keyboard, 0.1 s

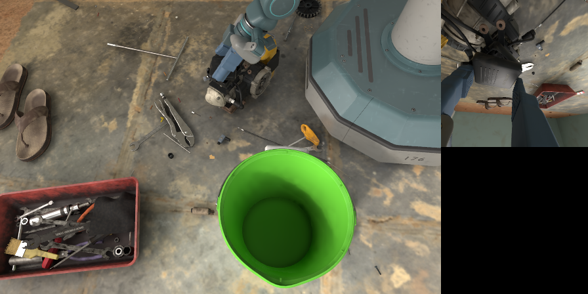R -74 625 493, -56 82 -12, -2 -16 -99, 71. Camera 819, -10 91 41, 99 11 0

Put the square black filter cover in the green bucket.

> r5 x10
